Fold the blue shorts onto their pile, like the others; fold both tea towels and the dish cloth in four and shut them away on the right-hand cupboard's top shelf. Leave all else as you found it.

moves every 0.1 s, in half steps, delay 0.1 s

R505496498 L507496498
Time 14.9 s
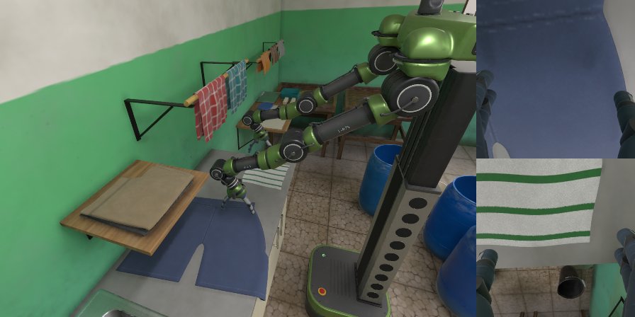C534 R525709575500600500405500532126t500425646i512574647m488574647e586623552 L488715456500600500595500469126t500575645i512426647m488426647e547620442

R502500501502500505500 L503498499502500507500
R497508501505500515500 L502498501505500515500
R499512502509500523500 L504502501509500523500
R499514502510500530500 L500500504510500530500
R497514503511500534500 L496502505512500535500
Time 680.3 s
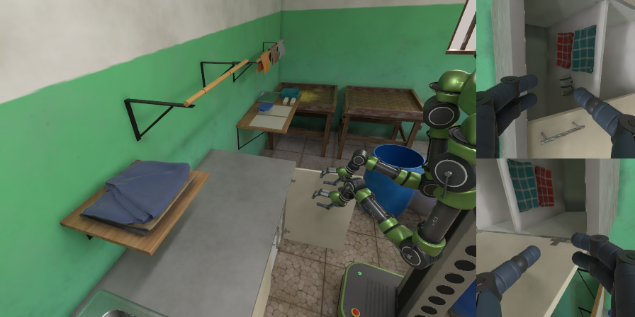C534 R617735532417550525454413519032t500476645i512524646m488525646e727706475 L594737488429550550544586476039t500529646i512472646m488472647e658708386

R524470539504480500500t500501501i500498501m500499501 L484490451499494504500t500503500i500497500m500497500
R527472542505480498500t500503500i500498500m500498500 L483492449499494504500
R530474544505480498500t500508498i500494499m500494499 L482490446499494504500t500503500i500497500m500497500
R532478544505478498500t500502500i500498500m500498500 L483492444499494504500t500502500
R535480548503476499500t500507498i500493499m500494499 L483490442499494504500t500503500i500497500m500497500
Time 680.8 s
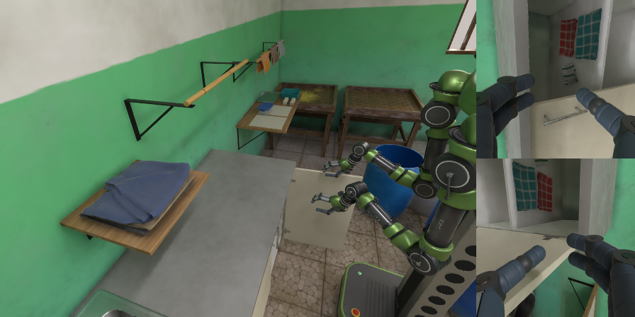C534 R623730541415550514451413509020t500482644i512519646m488520646e720707474 L591735477426549546543587477046t500532646i512469647m488469647e662708380

R539486549501474498500t500499501i500500501m500500501 L483492438499494504500
R543488551501472498500t500505499i500496499m500495499 L483492438499494504500t500503500i500497500m500497500
R547492552501472496500t500498501i500500501m500500501 L484494436499494504500
R549496551501472496500t500505499i500495499m500495499 L484496436499494504500t500504500i500496500m500496500
R550502549501470496500t500499501i500500501m500500501 L484496434499494504500i500496500m500496500
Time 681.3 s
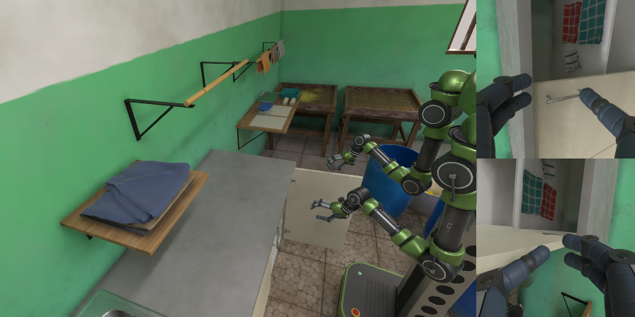C534 R632727552414551496449414498014t500485644i512516646m488516646e712708481 L587734464423547542542588478053t500536646i512466646m488466647e667706373

R549506546501470496500t500505499i500495499m500495499 L484498434499492504500t500504500i500496500m500496500
R548512542501470496500t500499501i500500501m500500501 L484498434500492504500t500504500i500496500m500496500
R548520537502470494500t500497501i500501500m500501500 L484500434501492503500t500504500i500496500m500496500
R546530530503470493500t500496502i500502501m500502501 L487500433501492503500t500504500i500496500m500496500
R542538525504470491500t500498501m500500501 L486500435501494503500t500504500i500496500m500496500
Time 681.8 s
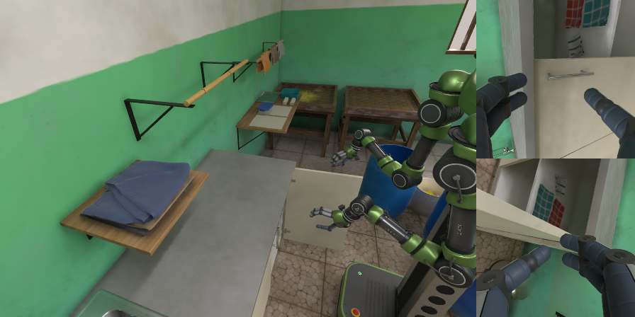C534 R642730561419554478448416485012t500485645i512514646m488515646e706708492 L583734450420546538541589480064t500541646i512460646m488460647e675704367

R534546517504472491500 L487500437501494503500t500504500i500496500m500496500
R525550512503472493500m500499500 L487500437501494503500t500504500i500496500m500496500
R518552503503478493500 L487500439501494503500t500504500i500496500m500496500
R510554497503484493500 L489502440501494503500t500504500i500496500m500496500
R505554493505490493500 L490502443501494503500i500496500m500496500
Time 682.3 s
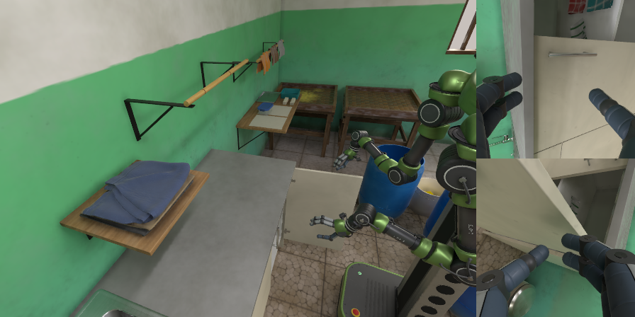C534 R649741564428559463448419473014t500484645i512515647m488514647e704707499 L579734436418544535541590483075t500547646i512455647m488455647e685701366

R499552491505492493500 L491502445501494503500t500503500i500496500m500496500
R495550490504494495500 L489502449501494503500
R493546491502494494500 L491502452499494502500t500503500i500497500m500497500
R495542492502494494500 L491500456
R495536492 L493500461499496502500
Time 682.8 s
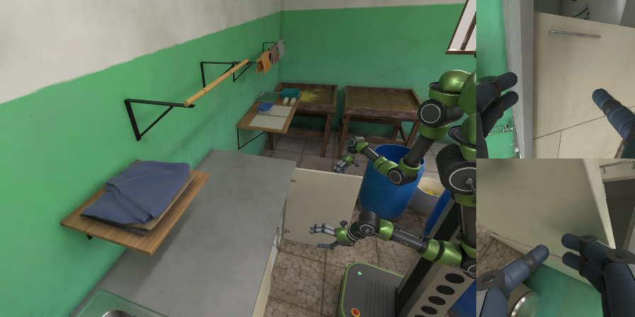C534 R648753563433563460446422468014t500484645i512515647m488514647e704708498 L577735425416543532540590485083t500551646i512450647m488450647e693699370

R496524494 L495500473
R500512496503498499500
hold
hold
hold
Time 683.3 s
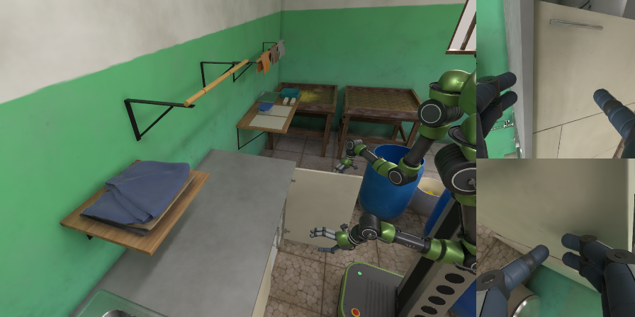C534 R647757562435564460446423466014t500484645i512515647m488514647e704708498 L576735421415542531539591485085t500552646i512450647m488450647e696698372

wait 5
R497498490
R496498481
R494498472499502502500
R491500467499504502500
R491502462497506501500
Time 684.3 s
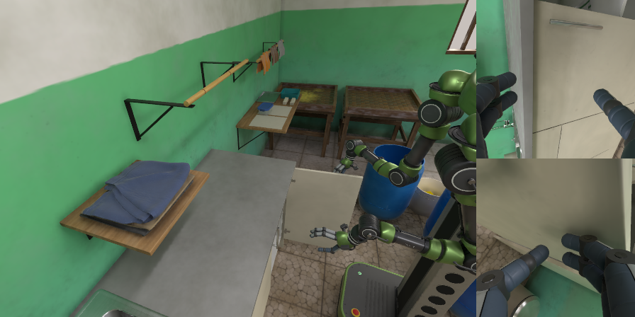C534 R647757560435564460446423466014t500484645i512515647m488514647e705708496 L576735421415542531540591485085t500552646i512450647m488450647e696698372

R490502460497506503500
R490502458499506504500
R487502455499506504500
R484502451499508504500
R483502449498508506500
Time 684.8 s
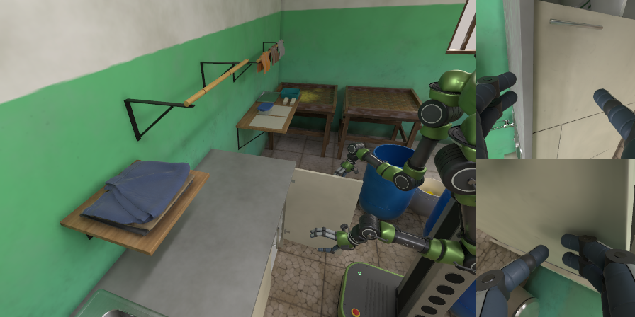C534 R644757551432563462446422469013t500484645i512514647m488514647e707708488 L576735421415542531540591485085t500552646i512450647m488450647e696698372

R480504445498508506500
R477504442498508506500
R471504440498510506500
R468504439498510506500
R464506437498512506500
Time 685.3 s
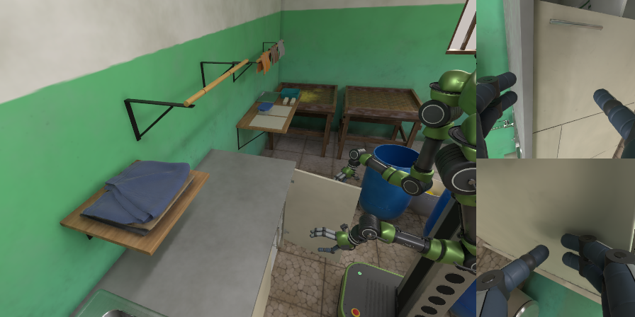C534 R640758541428560465446420473013t500484645i512514647m488514647e712708479 L576735421415542531539591485085t500552646i512450647m488450647e696698372

R461506438498512506500
R458506437495512507500
R453506437495512507500
R449504438497512507500
R446504439498512506500
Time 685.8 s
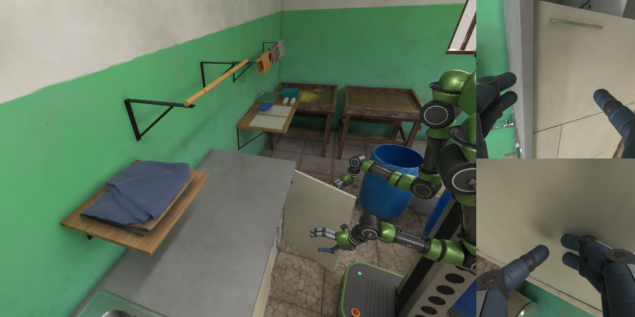C534 R630759526422556471448417481013t500484645i512514647m488514647e719707473 L576735421415542531539591485085t500552646i512450647m488450647e696698372

R441504441500512506500
R438506444497512507500
R434506447497512507500
R431506450497512507500
R428506453500512506500
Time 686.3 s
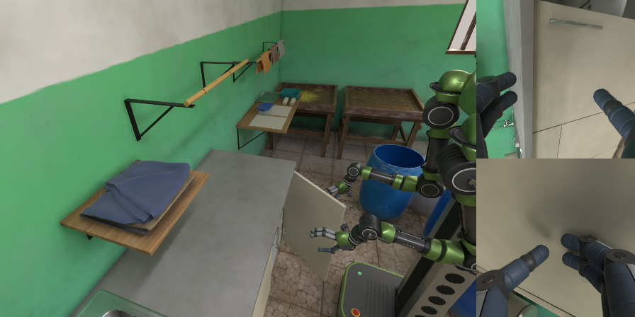C534 R617760514417551478450414487013t500484645i512514647m488514647e725706476 L576735420415542531539591485085t500552646i512450647m488450647e696698372

R427506455500514506500
R425506461500514506500
R424506465497512507500
R422504468497512507500
R421504472500512506500
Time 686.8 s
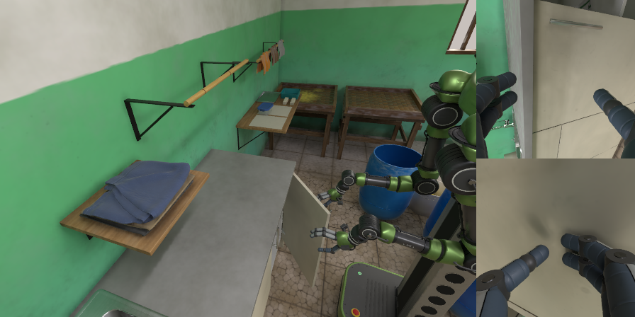C534 R600762505413547486453412492013t500484645i512514647m488514647e721707482 L576735421415542531540591485085t500552646i512450647m488450647e696698372

R421504477500512506500
R422504481500512506500
R424504486500512506500
R427504489500512504500
R430504493499510504500
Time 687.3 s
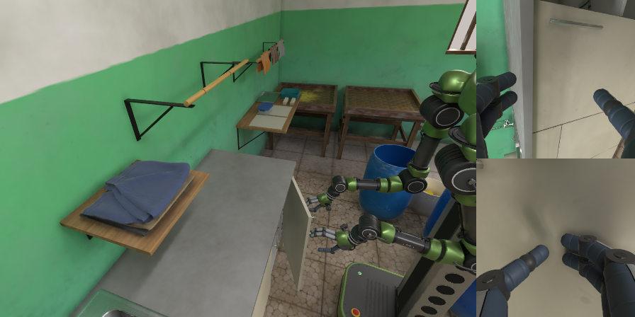C534 R583763500410543494457410497013t500484645i512514647m488514647e709708487 L576735421415542531540591485085t500552646i512450647m488450647e696698372

R434504494499510504500
R437504497500510504500m500501500
R440504501500510504500
R444504502501510503500
R445502505499508502500
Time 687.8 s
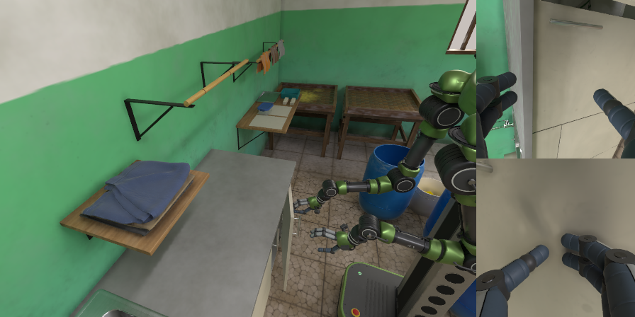C534 R568764499408540501460408500013t500484645i512515647m488514646e695707488 L576735421415542531540591485085t500552646i512450647m488450647e696698372

R448502506499508502500
R453502506499508502500
R461502507501506503500
R465500508501506503500
R469500508
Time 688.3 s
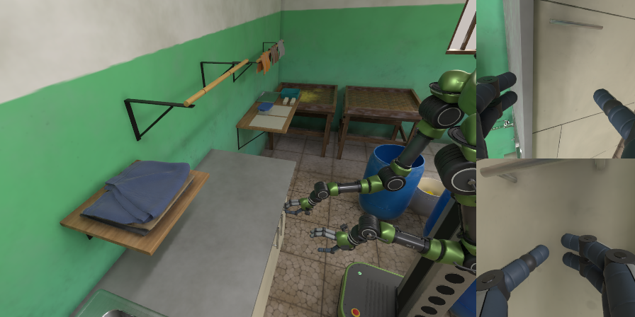C534 R556765500408538507462408503013t500484645i512515647m488514646e684705489 L576735421415542531540591485085t500552646i512450647m488450647e696698372

R474500507499504502500
R483500504500504500500
hold
hold
hold
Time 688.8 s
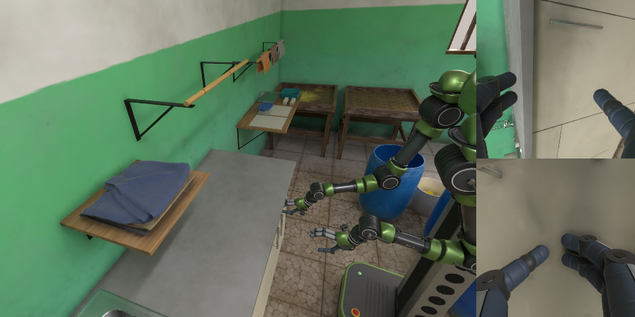C534 R551765502408537510463407504013t500484645i512515647m488513646e678703490 L576735420415542531540591485085t500552646i512450647m488450647e696698372

Rm500502501 L502498501
Rm500502502
R499500502
R497500503m500503502
R495500502
R492498503m500504502
Rm500505502
R492500503m500506503
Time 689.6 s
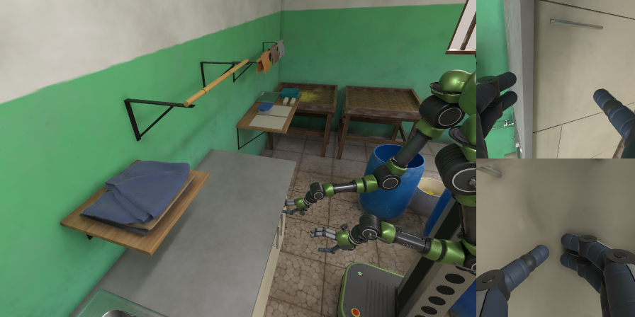C534 R551765502408537510463407504012t500484645i512515647m488512645e678703490 L576735420415542531539591485085t500552646i512450647m488450647e696698372

Rm500507503
Rm500508503
Rm500509503
Rm500509504
Rm500510504
hold
Rm500511504
Rm500511505 Lt500504500i500496500m500496500
R499498502m500512505
R507496498500498500500 Lt500504500i500496500m500496500
R512496496m500513505 Lt500505500i500495500m500495500
R519494494499496502500t500496500i500504500m500516503 Lm500495500
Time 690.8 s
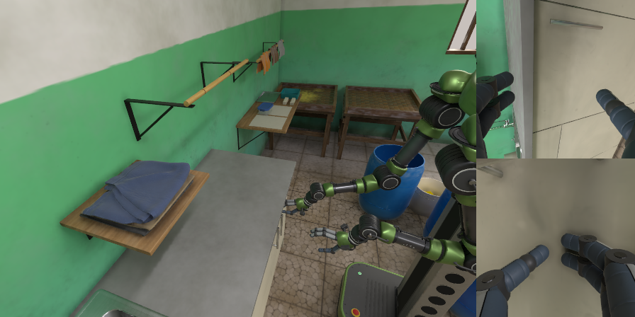C534 R551766502408538510462407504013t500484645i512515647m488514647e678703489 L576735420415542531540591485092t500555646i512446647m488446647e696698372

R524492492m500515502 Lt500506500i500494500m500494500
R527492491t500497500
R532494489500498500500t500495500i500506500m500502498 Lt500506500i500494500m500494500
R533494487i500504500m500495497
R535494488500496500500t500492500i500508500m500498497 Lt500507500i500493500m500493500
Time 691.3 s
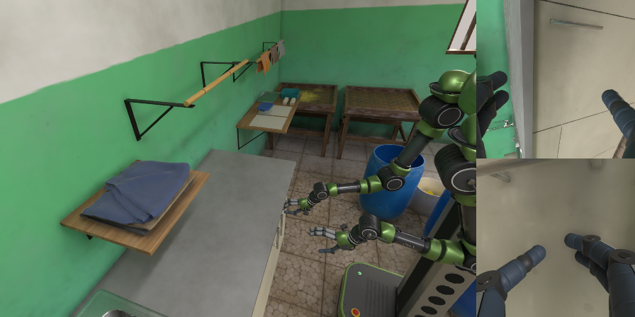C534 R556764500408537509463407503027t500480645i512519647m488529649e684705489 L576735421415542531540591485106t500562646i512439647m488439647e696698372

R535492488t500496500i500504500m500498498 Lt500504500i500495500
R537490486500496500500t500492500i500509500m500506499 Lt500506500i500493500m500494500
R537488486500494500500t500496500i500504500m500503500 Lt500504500m500496500
R538488484501494498500t500491500i500509500m500509500 Lt500506500i500494500m500494500
R537488486501494498500t500497500i500503500m500503500
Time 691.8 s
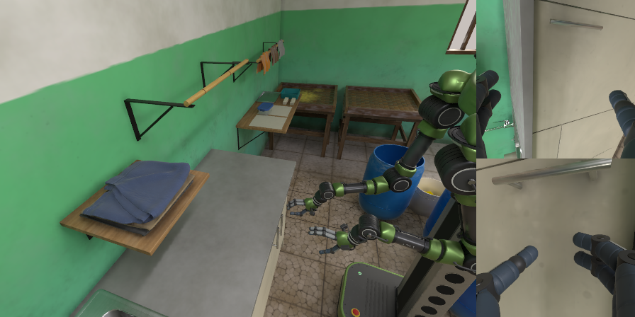C534 R564763497408538506462407502041t500471646i512528647m488529646e692707488 L576735421415542531540591485124t500571646i512430647m488430647e696698372

R538488484501494498500t500490500i500510500m500510500 Lt500503500
R540486485501494498500t500497500i500504500m500503500
R540486485499494497500t500490500i500511500m500510500
R540486485499494497500t500497500i500503500m500503500
R538486484500492500500t500489500i500511500m500511500
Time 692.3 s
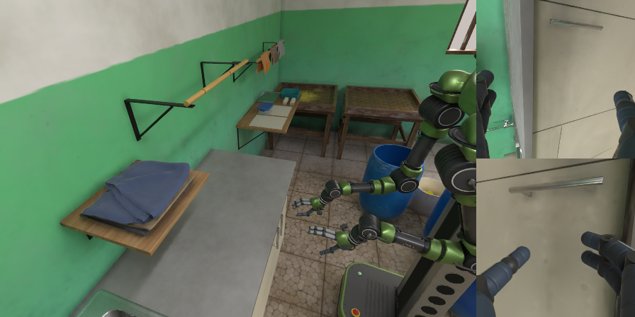C534 R572760494408539502461408500057t500462646i512537647m488537647e701708487 L576735421415542531540591485126t500575646i512426647m488426647e696698372

R538486484500492500500t500497500i500503500m500504500
R538484484501494498500t500489500i500511500m500511500
R538484484501494498500t500497500i500504500m500504500
R537484486501494498500t500489500i500511500m500511500
R535484486500494500500t500496500i500504500m500504500
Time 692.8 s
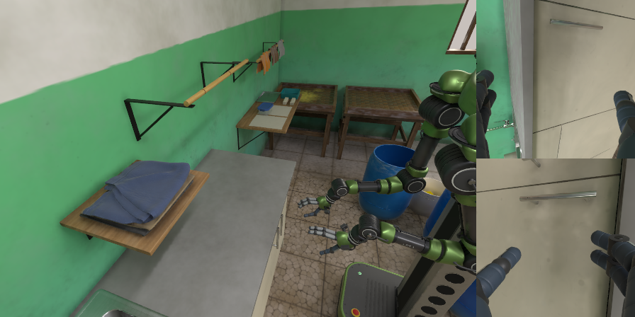C534 R580757490409541497459409498080t500451646i512548647m488548647e709708487 L576735421415542531540591485126t500575646i512426647m488426647e696698372

R535484488498494499500t500489500i500511500m500511500
R533484487t500495500i500505500m500505500
R533484487500496500500t500490500i500510500m500510500
R531484486500496500500t500495499i500505499m500505499
R528486487501494498500t500490499i500510499m500510499
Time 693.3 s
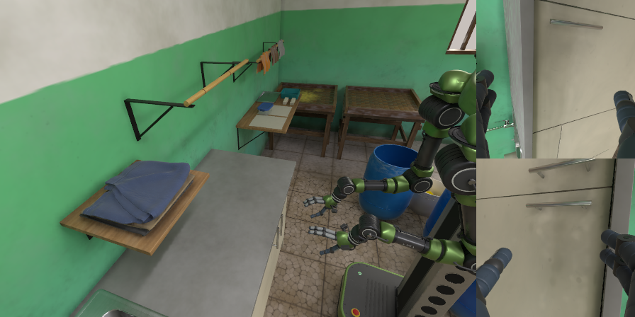C534 R587754488409541494459409497100t500441646i512558647m488558647e716708487 L576735421415542531540591485126t500575646i512426647m488426647e696698372

R526486488t500495499i500505499m500505499
R523486490500496500500t500491500i500510500m500510500
R523488490500496500500t500497500i500503500m500503500
R521488491500496500500t500493500i500507500m500507500
R520492493
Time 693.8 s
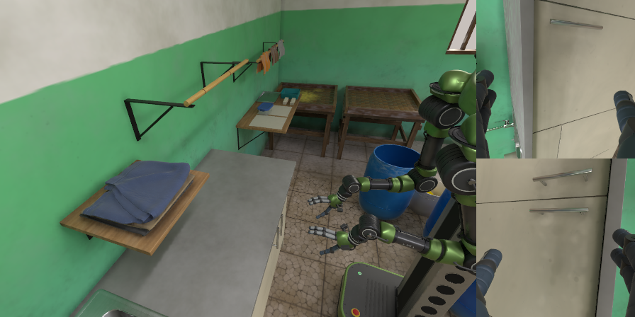C534 R593751485410542491458409496124t500429645i512570647m488570646e722707486 L576735421415542531540591485126t500575646i512426647m488426647e696698372

R512494496500498500500
hold
hold
hold
hold
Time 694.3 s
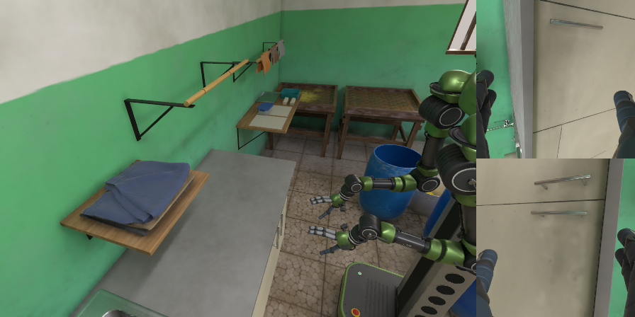C534 R595750484410542489458409495126t500425645i512574647m488574646e724707486 L576735421415542531539591485126t500575646i512426647m488426647e696698372

hold
hold
hold
hold
hold
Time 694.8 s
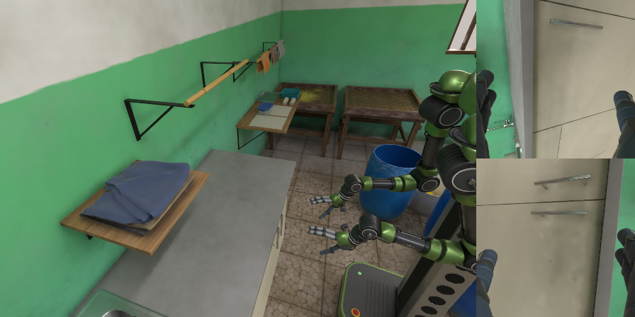C534 R595750484410542489458409495126t500425645i512574647m488574646e724707486 L576735421415542531540591485126t500575646i512426647m488426647e696698372

done
